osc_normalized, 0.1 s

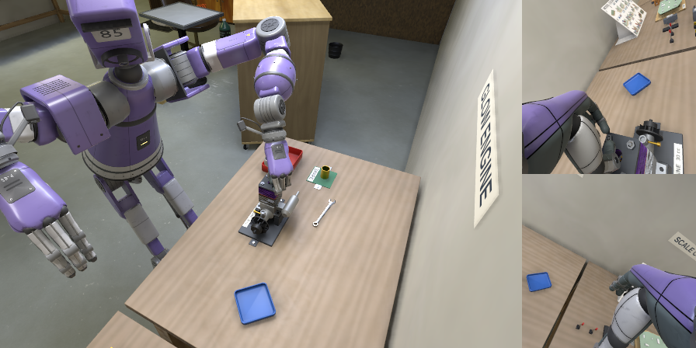R 447 -381 385, 0 0 -100, 100 0 0, 96, tips 15 -12 123, 21 106 124, 4 106 125, -13 107 122. L 513 96 159, -1 1 -100, -80 60 1, 5, tips 18 -33 107, 18 -62 108, 7 -43 74, -10 -40 66. Base. Camera 876 -425 796, -46 58 -68, 79 61 -1

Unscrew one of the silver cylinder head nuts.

[0.000, 0.000, 0.000, 0.000, 0.000, 0.000, -1.00, 0.000, 0.000, 0.000, 0.000, 0.000, 0.000, 0.000, 0.000, 0.000, 0.000, 0.000, 0.000, 0.003, -0.002, 0.000, 0.010, 0.001, -0.204, 0.91, 0.000, 0.000, 0.000, 0.000, 0.000, 0.000, 0.000, 0.000, 0.000, 0.000, 0.000, 0.000, 0.000, 0.000, 0.000]
